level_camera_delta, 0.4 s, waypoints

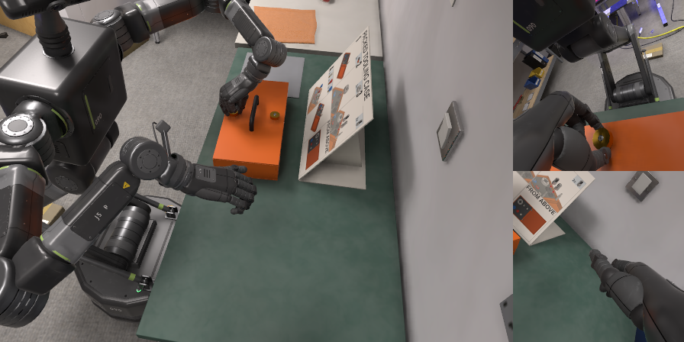R -62 670 474, 17 99 2, 98 -17 9, 0, tips 64 96 79, 23 77 104, 5 80 110, -13 75 105, -31 66 89. L -67 773 888, -1 100 0, 95 1 30, 10, tips 14 -30 124, 17 -66 125, 7 -45 62, -10 -43 56, -22 -42 51. Base. Camera 862, 0 77 64, 100 0 0

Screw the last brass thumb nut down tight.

R500500500500500500500t499500500i500500500m500499500r500500500l500500500 L501502500500526499490t502470487i504535484m500500500r500500500l501501501 B500500500
